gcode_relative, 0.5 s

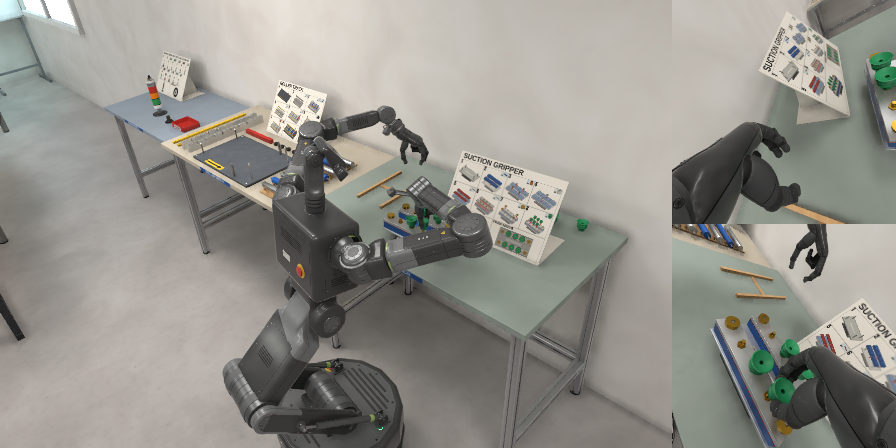R 424 -41 983, 0 -1 -100, 77 64 0, 24, tips 15 26 125, 24 64 125, 6 65 125, -10 43 56, -22 42 51. L 621 260 1041, 0 -1 -100, -70 71 -1, 47, tips 15 -16 124, 24 -77 125, 6 -77 125, -10 -41 66, -22 -40 59. Base. Camera -577 -1288 2066, 39 74 -55, 85 -52 -11

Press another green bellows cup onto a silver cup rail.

T1 G91 G1 X-0.8 Y0.0 Z-5.8 A0.3 B0.0 C-0.2 S9.3
T2 G91 G1 X0.0 Y0.0 Z0.0 A0.0 B0.0 C0.0 S46.7
